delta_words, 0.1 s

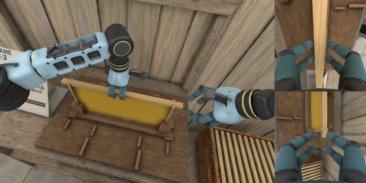R 200 348 230, -33 82 46, 18 -42 89, 24, tips 19 -20 131, 19 20 131, -19 20 131, -19 -20 131. L -33 436 340, 0 100 1, -20 1 -98, 28, tips 19 21 131, 19 -22 131, -19 -23 131, -19 21 131. Base. Camera 679, 6 78 62, 100 -7 0

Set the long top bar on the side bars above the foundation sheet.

R right 0 open 1t500500500i500500500m500500500r500501500 L away 1 open 15t500508500i500492500m500494500r500508500 B500500500
